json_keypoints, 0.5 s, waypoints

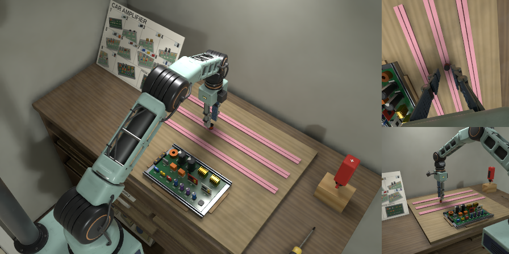R 646 74 83, -2 0 -100, 100 -1 -2, 32. Base. Camera -132 -469 1170, 49 41 -77, 63 -77 0
{"arm": {"points": [648.5, 74.4, 202.7, 620.2, 74.7, 83.2, 672.7, 74.2, 82.3]}, "base": [0.0, 0.0, 0.000]}

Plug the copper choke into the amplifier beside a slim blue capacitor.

{"arm": {"points": [650.8, 74.6, 193.1, 624.2, 75.0, 73.2, 676.7, 74.4, 73.0]}}
